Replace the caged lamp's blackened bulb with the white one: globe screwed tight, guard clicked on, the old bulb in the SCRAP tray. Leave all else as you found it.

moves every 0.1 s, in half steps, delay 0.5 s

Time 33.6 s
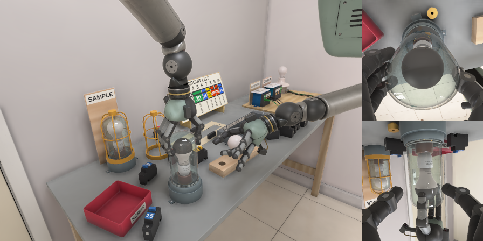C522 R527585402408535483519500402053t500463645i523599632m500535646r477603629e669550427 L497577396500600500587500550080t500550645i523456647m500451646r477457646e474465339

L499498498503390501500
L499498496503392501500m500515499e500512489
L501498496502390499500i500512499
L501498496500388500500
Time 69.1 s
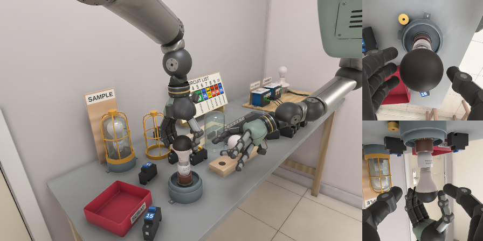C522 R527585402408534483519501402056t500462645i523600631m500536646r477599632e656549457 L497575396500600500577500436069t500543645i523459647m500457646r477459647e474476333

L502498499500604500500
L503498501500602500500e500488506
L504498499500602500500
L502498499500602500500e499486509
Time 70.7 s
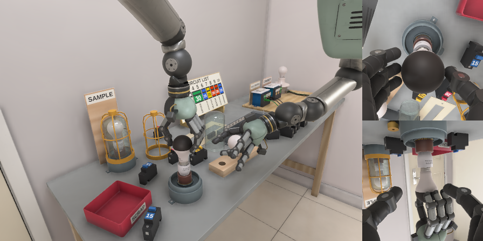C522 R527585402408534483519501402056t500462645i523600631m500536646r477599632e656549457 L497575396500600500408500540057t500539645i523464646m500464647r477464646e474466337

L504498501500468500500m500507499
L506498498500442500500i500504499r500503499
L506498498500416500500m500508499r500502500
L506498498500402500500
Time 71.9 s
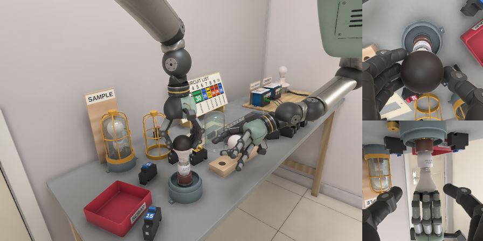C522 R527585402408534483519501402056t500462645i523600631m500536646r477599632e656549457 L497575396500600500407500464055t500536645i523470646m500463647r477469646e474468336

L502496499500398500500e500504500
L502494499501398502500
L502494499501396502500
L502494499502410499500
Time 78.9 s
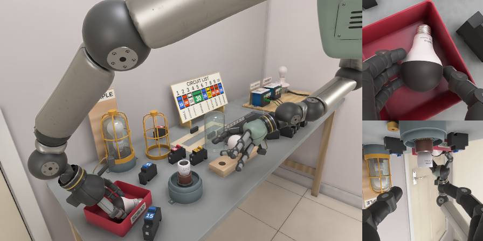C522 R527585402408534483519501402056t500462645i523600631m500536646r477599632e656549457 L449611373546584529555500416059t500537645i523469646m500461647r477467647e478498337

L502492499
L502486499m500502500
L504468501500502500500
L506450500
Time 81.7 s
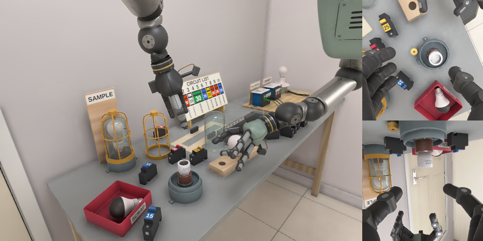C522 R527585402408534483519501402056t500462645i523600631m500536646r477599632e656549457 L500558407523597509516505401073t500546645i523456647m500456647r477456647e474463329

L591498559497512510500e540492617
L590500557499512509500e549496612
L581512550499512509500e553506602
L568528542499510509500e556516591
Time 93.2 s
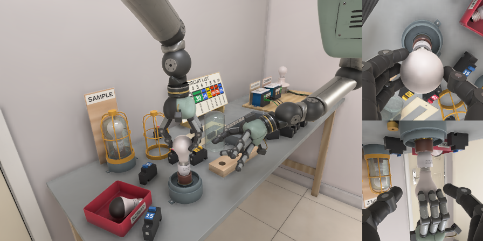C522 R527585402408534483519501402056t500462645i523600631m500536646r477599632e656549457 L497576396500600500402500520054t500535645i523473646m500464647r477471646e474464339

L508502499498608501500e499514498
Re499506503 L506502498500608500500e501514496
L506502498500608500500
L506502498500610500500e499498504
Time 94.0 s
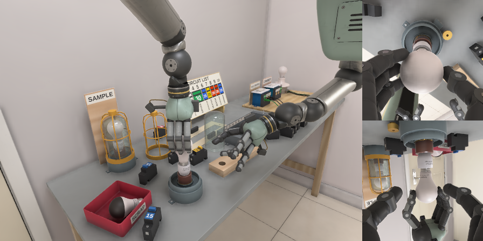C522 R527585402408535483519501402056t500462645i523600631m500536646r477599632e656550457 L497576397500600500523500597054t500535645i523473646m500464647r477471646e474465339

L503502497500586500500
L503502497500558500500t500501500
L501502497500510500500i500499500m500499500r500499500
L501500497500464500500t500502500i500497500m500497500r500497500
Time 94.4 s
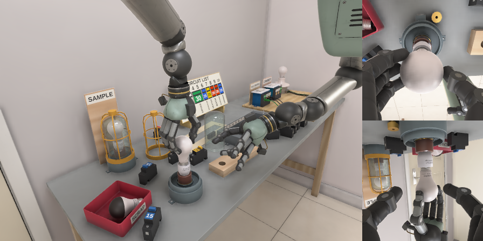C522 R527585402408534483519501402056t500462645i523600631m500536646r477599632e656548457 L497576397500600500587500550054t500535645i523473646m500464647r477471646e474464339

L503500497500426500500t500507500i500490500m500493500r500490500
L504498499500404500500t500508500i500485500m500494500r500490500
L503498501500392500500t500505500i500489501m500497500e499512498
Re500506500 L502498499500390500500t500501500i500495501m500501500
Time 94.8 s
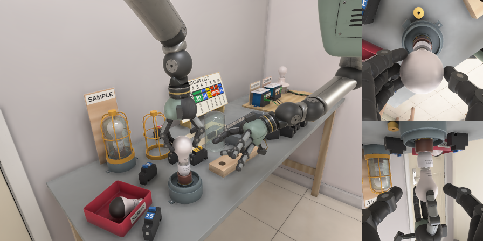C522 R527585402408534483519500402056t500462645i523600631m500536646r477599632e656548457 L498576397500600500600500491058t500537645i523471646m500462647r477469646e474462341

L502498499501390502500m500502500e500514494
L504500499500392500500i500501500m500502500
L503498501502392499500
L502500499500390500500m500501500e498512494
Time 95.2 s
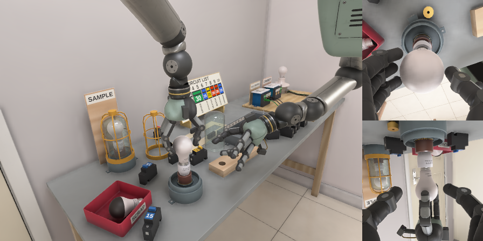C522 R527585402408534483519500402056t500462645i523600631m500536646r477599632e656549457 L498576397500600500593500538068t500542645i523463646m500457647r477462646e474465339

L501498497500390500500
L503498501501390502500
L502500499500390500500e500510500
L502498499500392500500
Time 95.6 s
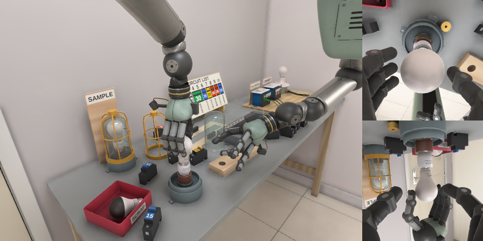C522 R527585402408534483519500402056t500462645i523600631m500536646r477599632e656549457 L498576397500600500535500594069t500544645i523458647m500457647r477458646e474468337

L502498499500392500500
L504498499500392500500
L502498499500390500500
L503498501500390500500e501506502
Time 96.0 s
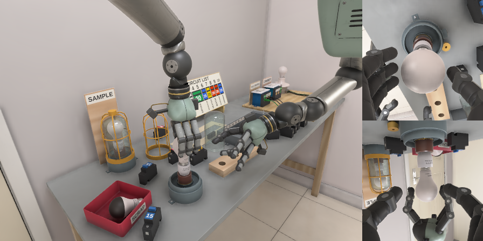C522 R527585402408534483519501402056t500462645i523600631m500536646r477599632e656549457 L498576397500600500454500589068t500544645i523458646m500458647r477458646e474471336

L502500499500390500500
L502500499501390502500
L502498499501392502500e500506500
L504498501500392500500e498488505
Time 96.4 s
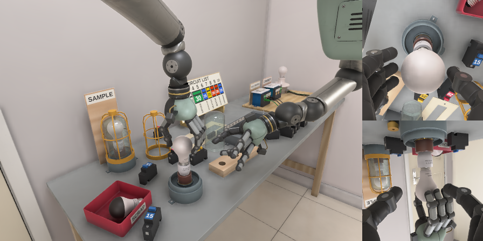C522 R527585402408534483519501402056t500462645i523600631m500536646r477599632e657550457 L497576397500600500404500527068t500544645i523458646m500458647r477458646e474474335

L504498501500390500500
L502498499500390500500
L502498499502392499500e502510495
L502498499503390501500e501494502
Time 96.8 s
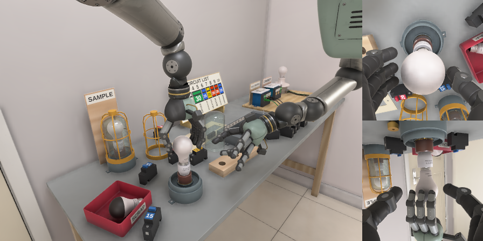C522 R527585402408534483519500402056t500462645i523600631m500536646r477599632e656549457 L497577397500600500416500446068t500544645i523458646m500458647r477458646e474476334

L502500499501390502500e498486507
L502500499500396500500t500498500i500502500m500502500r500502500
L502498499500414500500t500495500i500505500m500505500r500505500
L504498499500438500500t500491500i500509500m500508500r500509500
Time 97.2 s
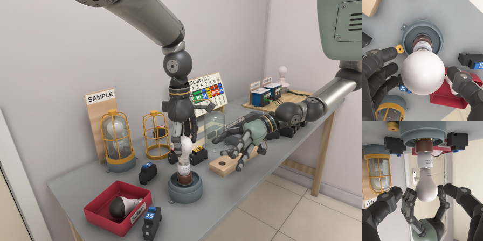C522 R527585402408534483519500402056t500462645i523600631m500536646r477599632e657550457 L498576397500600500482500402068t500544645i523458646m500458647r477458646e474476334

L504498499500466500500t500489500i500511500m500510500r500511500
L502498499t500497500i500501500m500501500r500501500
Lt500491498i500502499m500506499r500502500
Lt500481495i500506499m500512498r500506499
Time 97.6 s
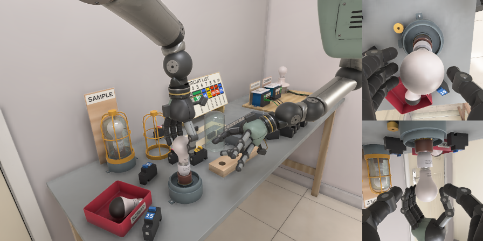C522 R527585402408534483519500402056t500462645i523600631m500536646r477599632e656549457 L497577397500600500560500420067t500543645i523458646m500458647r477459646e474476334

L502498499500504500500t500475493i500511498m500515497r500510498
L502498499500524500500m500516497r500509498e499492503
L500498500500548500500t500473492i500511498m500522496r500513498
L500498500500576500500
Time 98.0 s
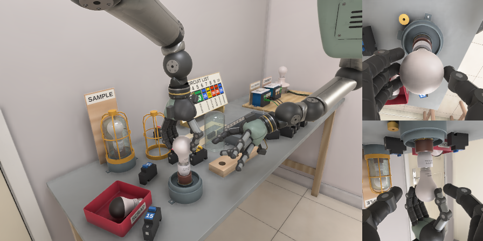C522 R527585402408534483519501402056t500462645i523600631m500536646r477599632e656549457 L498576397500600500581500441057t500537645i523467647m500463647r477468646e474477334

L501498502500598500500e499490503
L501498502500608500500
L501498502500608500500e500484511
L503498501500610500500
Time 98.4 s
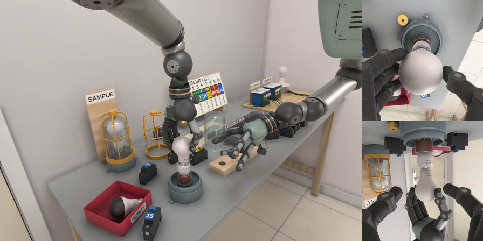C522 R527585402408534483519500402056t500462645i523600631m500536646r477599632e656549457 L498577397500600500576500435054t500534644i523470646m500462647r477469646e474477334

L503498503500610500500
L503498503498608501500e499488509
L505498502498608501500
L505498502500608500500e500482511
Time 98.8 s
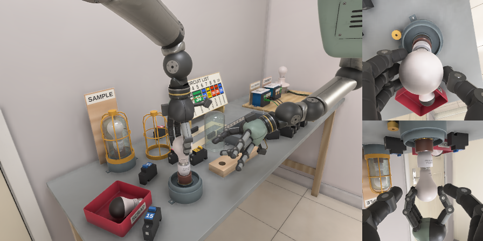C522 R527585402408534483519501402056t500462645i523600631m500536646r477599632e656549457 L498577396500600500519500402054t500534644i523471646m500463647r477470646e474475334

L505498502500608500500
L505498502498608501500
L507498502498610501500
L507498502500610500500e501480515
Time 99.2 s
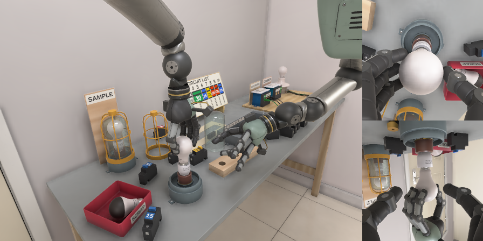C522 R527585402408535483519501402056t500462645i523600631m500536646r477599632e656549457 L497577396500600500440500420054t500534644i523471646m500463647r477470646e474472335

L507498502500610500500
L506498500498610501500
L508496499498608501500
L508498499500608500500e499502498
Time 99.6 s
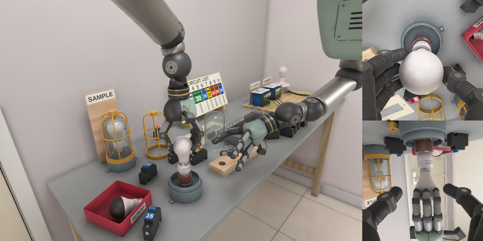C522 R527585402408535483519501402056t500462645i523600631m500536646r477599632e656550457 L497577396500600500401500488054t500534644i523472646m500463647r477470646e474469337

L508498497500610500500e500504500
L506496498500610500500
L506498498500610500500
L506498498500608500500e500506500
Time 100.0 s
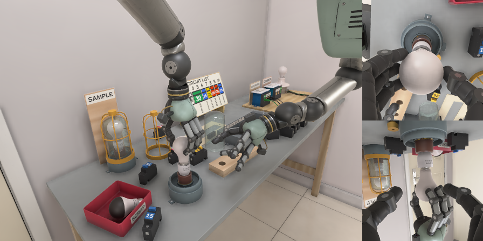C522 R527585402408534483519501402056t500462645i523600631m500536646r477599632e656549457 L497577397500600500424500566054t500534644i523472646m500463647r477470646e474465339

L506496498501610502500
L505498496500610500500
L503498497498608501500t500479494i500507498m500516497r500508498e500496506
Re499508503 L503496497500610500500t500493499i500502500m500505500r500503500
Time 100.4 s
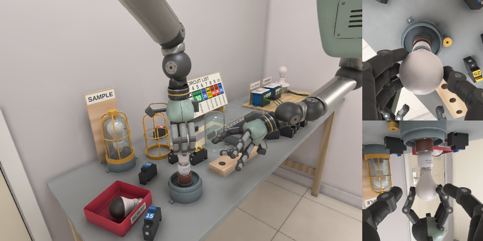C522 R527585402408534483519501402056t500462645i523600631m500536646r477599632e657549457 L497577397500600500497500600054t500535644i523472646m500463647r477471646e474465340

L503496497500606500500t500501500i500499500m500499500r500499500
L503496497500584500500
L502498499500558500500i500499500m500499500r500499500
L502498499500512500500t500500499i500499500r500499500
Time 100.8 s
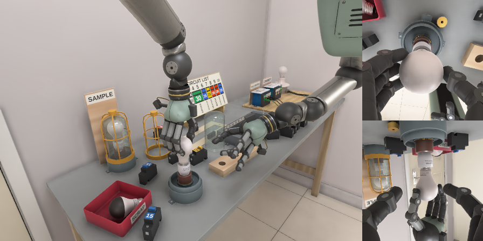C522 R527585402408534483519500402056t500462645i523600631m500536646r477599632e656548457 L497577397500600500571500571054t500535644i523472646m500463647r477470646e474464340

L502498499500464500500t500502500i500497500m500497500r500497500
L502498499500426500500t500506500i500490500m500494500r500491500
L502498499500402500500t500508500i500489500r500490500e499508498
L502498499501392502500t500505500r500493500
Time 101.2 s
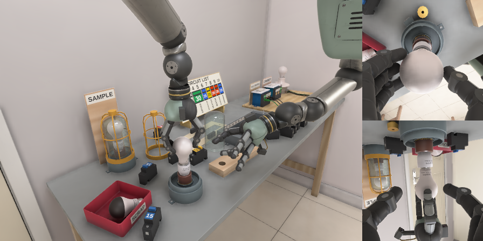C522 R527585402408534483519500402056t500462645i523600631m500536646r477599632e657549457 L498577397500600500600500503058t500537645i523470646m500461647r477469646e474463340

L504500499501392502500t500502500i500496500m500500499
L504500499500390500500m500502499
L503498501502390499500
L502498499500390500500e499514496
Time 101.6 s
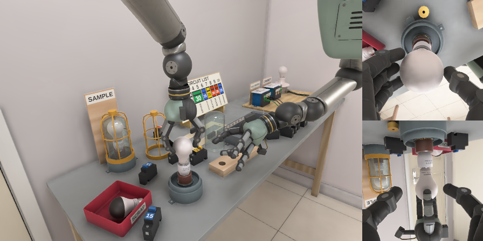C522 R527585402408534483519501402056t500462645i523600631m500536646r477599632e656549457 L498577397500600500597500522062t500539645i523467646m500459647r477466647e474464340

L502498499500392500500m500501500
L502498499500390500500
Re498502501 L502500499500390500500e501512496
L502500499500390500500
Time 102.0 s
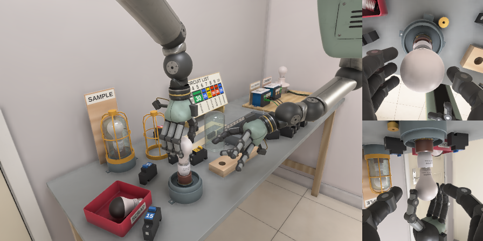C522 R527585402408534483519500402056t500462645i523600631m500536646r477599632e656549457 L498577397500600500550500586069t500543645i523459646m500457647r477459646e474467338

L502498499501390502500
L504498499501390502500e499508498
Re499504503 L504498501500392500500
L503498501500392500500
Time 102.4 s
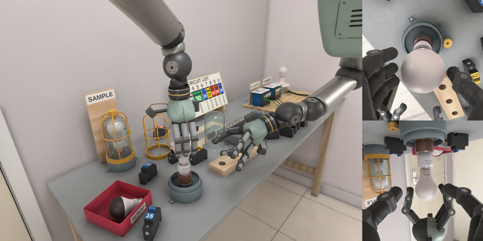C522 R527585402408534483519501402056t500462645i523600631m500536646r477599632e656549457 L497577397500600500470500595068t500543645i523459646m500458646r477459646e474471336

L502498499500390500500
L501500497500390500500
L502498499500392500500
L502498499501392502500
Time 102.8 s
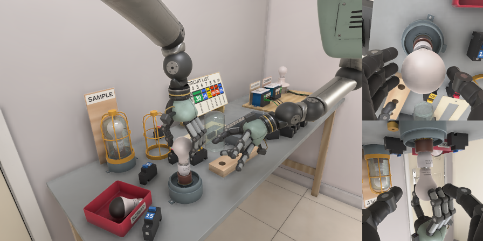C522 R527585402408534483519500402056t500462645i523600631m500536646r477599632e656550457 L498577397500600500409500542067t500543645i523459646m500458646r477459646e474473335

L502498499501392502500e499492503
L504498499502390499500e499484503
L503498501502390499500
L504500499500392500500
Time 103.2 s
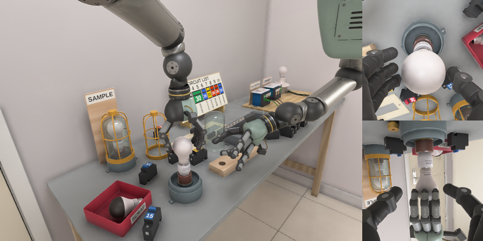C522 R527585402408534483519501402056t500462645i523600631m500536646r477599632e656549457 L497577397500600500408500462067t500543645i523459646m500458646r477459646e474476334

L502498499500390500500e501504502
L502498499500390500500e499486509
L502498499500394500500t500498500i500502500m500502500r500502500
L504498501501414502500t500494500i500505500m500505500r500505500
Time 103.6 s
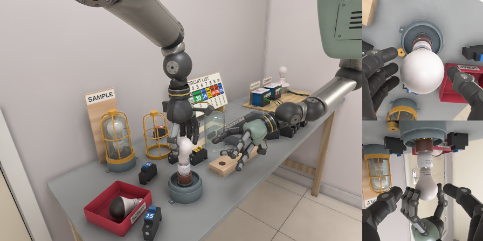C522 R527585402408534483519501402056t500462645i523600631m500536646r477599632e656549457 L497577397500600500466500406067t500543645i523459646m500458646r477459646e474476334

L504498499501438502500t500491500i500509500m500509500r500509500
L502498499500468500500t500489500i500511500m500511500r500510500
L502498499500490500500t500498500i500501500m500501500r500501500
Lt500489498i500502499m500505499r500502499
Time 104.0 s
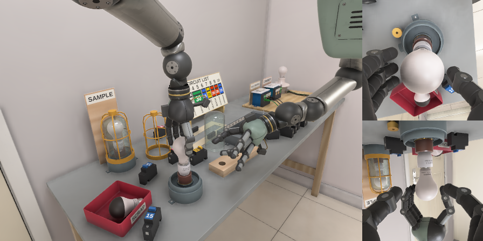C522 R527585402408534483519501402056t500462645i523600631m500536646r477599632e656549457 L497577397500600500546500411067t500543645i523459646m500458646r477459646e474476334

Lt500479495i500506498m500511498r500507498
Lt500475493i500510498m500515497r500510498
L500498500t500474492i500512498m500521496r500513497
L500498500500512500500t500474492m500522496r500514497e499490503
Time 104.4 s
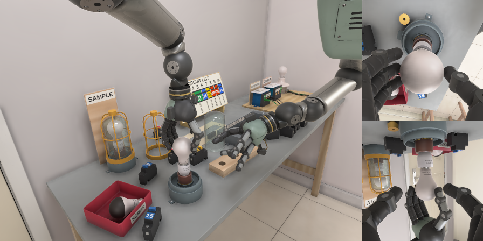C522 R527585402408534483519501402056t500462645i523600631m500536646r477599632e656550457 L498577397500600500582500443056t500537645i523466646m500463647r477467647e474478334

L500498500500534500500r500513498
L500498500500562500500
L500498500500590500500
L500498500500604500500e500488506
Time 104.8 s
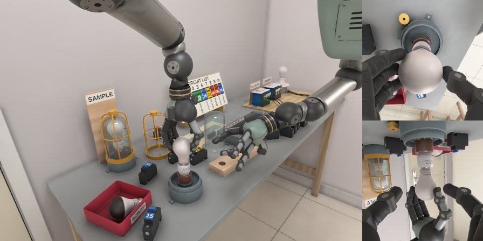C522 R527585402408534483519501402056t500462645i523600631m500536646r477599632e656550457 L498577397500600500582500443054t500534644i523470645m500462647r477469646e474478334

L501498502500610500500
L501498502500610500500
L503498501500610500500e500484511
L503498503498610501500
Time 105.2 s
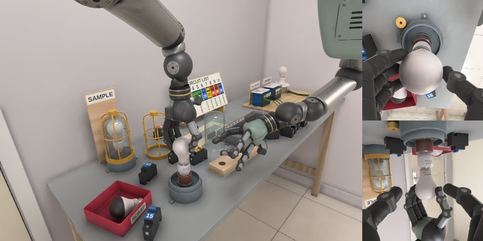C522 R527585402408534483519500402056t500462645i523600631m500536646r477599632e656549457 L498577397500600500566500424054t500534644i523471645m500463646r477470646e474476334

L503498503498610501500
L503498503500610500500
L505498502500608500500e500484511
L505498502498610501500
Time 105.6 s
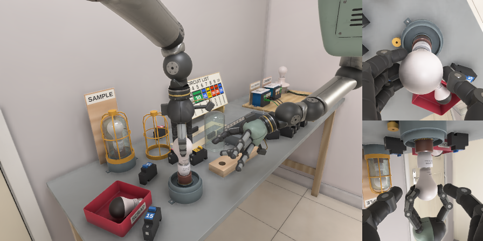C522 R527585402408534483519501402056t500462645i523600631m500536646r477599632e656548457 L497577396500600500491500400054t500534644i523471645m500463646r477470646e474474334

L505498502498610501500
L507498502500610500500e501482515
L507498502500612500500
L507498502498610501500
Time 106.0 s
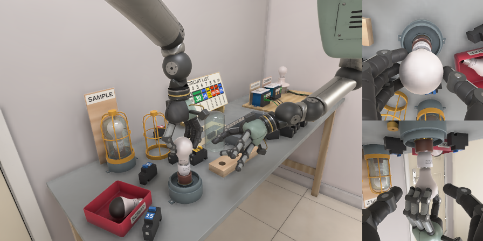C522 R527585402408534483519501402056t500462645i523600631m500536646r477599632e656549457 L497577396500600500421500439054t500534644i523471645m500463646r477470646e474471336

L508498499498608501500
L508498499500610500500
L508498499500610500500e500504500
L508498497500610500500
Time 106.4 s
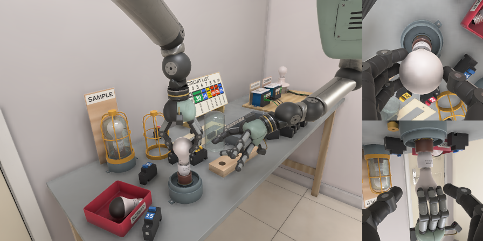C522 R527585402408535483519501402056t500462645i523600631m500536646r477599632e656549457 L497578397500600500402500517054t500534644i523472645m500463646r477470646e474468338

L506498498500610500500
L506498498500610500500e500504500
L506498498500610500500
L505498496500610500500
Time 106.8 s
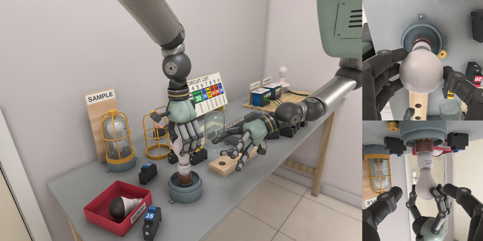C522 R527585402408534483519500402056t500462645i523600631m500536646r477599632e656549457 L497578397500600500446500584054t500534644i523472645m500463647r477470646e474465340

L505498496500610500500e500502500
L503498497500610500500t500486497i500504499m500510499r500506499e501512496
Re498500501 L503498497500608500500t500501500i500501500m500501500r500501500
L503498497500598500500i500499500m500499500r500499500
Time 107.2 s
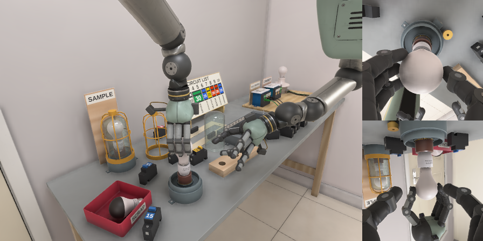C522 R527585402408534483519500402056t500462645i523600631m500536646r477599632e657549457 L497578397500600500526500597054t500534644i523471645m500463647r477470646e474465340

L502498499500576500500
Lt500499500i500499500m500499500r500499500
L501498497501488502500t500501500i500499500m500499500r500499500
L501498497501446502500t500504500i500494500m500495500r500494500
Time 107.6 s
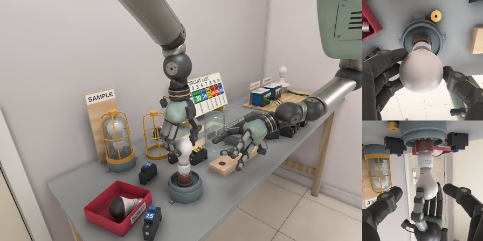C522 R527585402408534483519500402056t500462645i523600631m500536646r477599632e657550457 L498578397500600500589500546054t500535644i523471645m500463647r477470646e474466340

L502498499500416500500t500507500i500487500m500493500r500490500
L503500501502402499500t500508500i500489501m500495500
L504500499502398499500t500504500i500494501m500499500
Re497500499 L502498499500396500500t500501500m500502500e500512494
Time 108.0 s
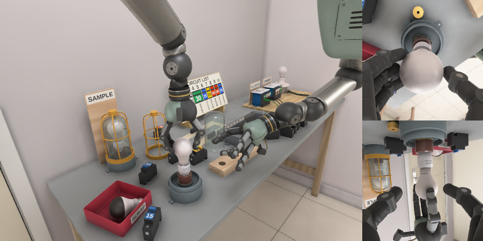C522 R527585402408534483519501402056t500462645i523600631m500536646r477599632e656549457 L498578397500600500600500494058t500537645i523470646m500461647r477469646e474464341

L502498499500396500500t500499500
L502498499500398500500m500502500
L504498499500396500500
L502498499500396500500m500501500e500508500
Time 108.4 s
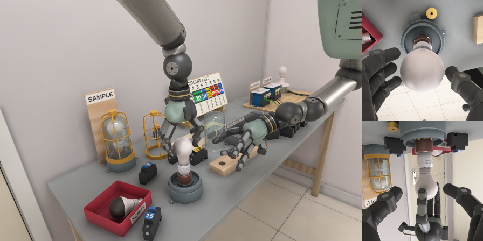C522 R527585402408534483519500402056t500462645i523600631m500536646r477599632e656549457 L497578397500600500588500547069t500543645i523460646m500456647r477461646e474467339

L503500501500398500500
L503498501500398500500
L504498499501396502500
L502498499501396502500
